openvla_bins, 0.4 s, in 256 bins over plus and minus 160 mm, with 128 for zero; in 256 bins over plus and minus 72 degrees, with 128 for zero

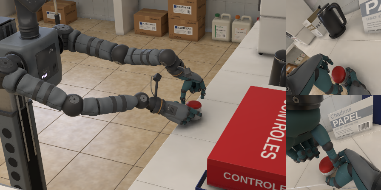R 192 67 1851, 60 17 78, 74 26 -63, 36, tips 15 12 124, 15 82 125, 6 43 65, -10 41 58, -21 40 52. L 193 15 1833, 4 88 46, -86 26 -43, 50, tips 15 -2 124, 15 -91 125, 6 -44 75, -10 -40 66, -22 -39 60. Camera 952, -5 -88 -46

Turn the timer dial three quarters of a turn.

128 128 128 128 128 128 55 128 128 128 128 128 128 128 129 127 127 129 127 128 128 128 130 141 136 128 128 127 113 128 125 128 128 131 128 128 128 127 128 128 128 129 128 128
